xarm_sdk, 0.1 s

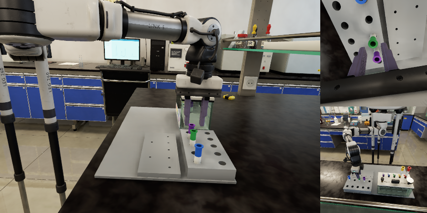R 786 12 110, 0 0 -100, -95 -30 0, 30. Base. Camera 845 -494 302, -29 91 -30, 95 31 4
arm.set_servo_cartesian([785.8, 11.7, 110.0, 179.8, 0.2, -72.6])
arm.set_gripper_position(230)
base.move(0.0, 0.0, 0.0)

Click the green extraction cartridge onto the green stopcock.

arm.set_servo_cartesian([786.6, 8.1, 106.6, 179.9, 0.0, -72.7])
